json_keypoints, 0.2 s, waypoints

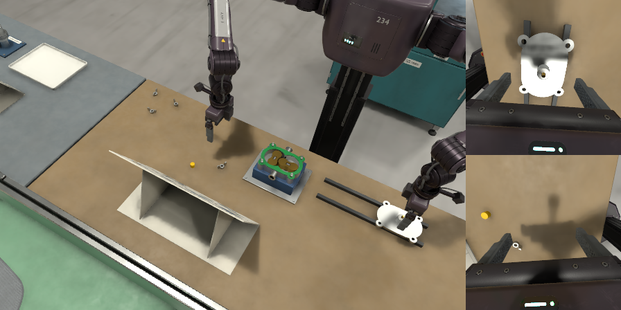R 465 -332 95, 0 0 -100, -100 1 0, 110. L 452 338 80, 0 0 -100, 100 -1 0, 110. Base. Camera 1259 100 1088, -56 -26 -78, -48 87 5
{"right": {"points": [465.2, -332.0, 214.9, 529.7, -332.5, 94.6, 400.0, -330.6, 95.1]}, "left": {"points": [452.0, 337.3, 200.0, 516.4, 337.0, 79.8, 386.8, 338.2, 80.2]}, "base": [0.0, 0.0, 0.000]}

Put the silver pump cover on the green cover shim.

{"right": {"points": [465.5, -339.9, 211.8, 530.1, -341.1, 91.7, 400.3, -339.0, 92.0]}, "left": {"points": [452.2, 337.5, 199.8, 516.5, 337.1, 79.5, 386.9, 338.4, 80.0]}, "base": [-0.1, 0.1, 0.000]}
